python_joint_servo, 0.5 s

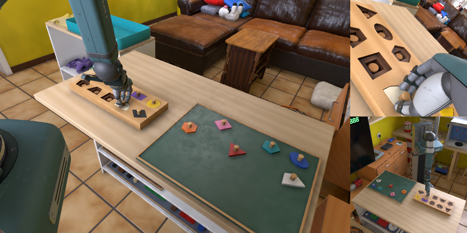R joints 21 59 108 -25 10, 572 -172 50, 5 9 -99, 88 -48 0, 19, tips 15 28 124, 24 61 125, 6 63 125. Torso joints 729. Base. Camera -133 -208 559, 74 -18 -64, -20 -98 5
arm.servo_j([0.363, 1.033, 1.893, -0.436, 0.169])
arm.gripper.move(0.019)
arm.move_thumb(0.015, 0.028, 0.124)
arm.move_index(0.024, 0.061, 0.125)
arm.move_middle(0.006, 0.063, 0.125)
torso.move(0.729)
base.move(0.000, 0.000, 0.000)

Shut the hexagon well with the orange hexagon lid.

arm.servo_j([0.377, 0.964, 1.933, -0.405, 0.156])
arm.gripper.move(0.022)
arm.move_thumb(0.015, 0.027, 0.124)
arm.move_index(0.024, 0.065, 0.125)
arm.move_middle(0.006, 0.066, 0.125)
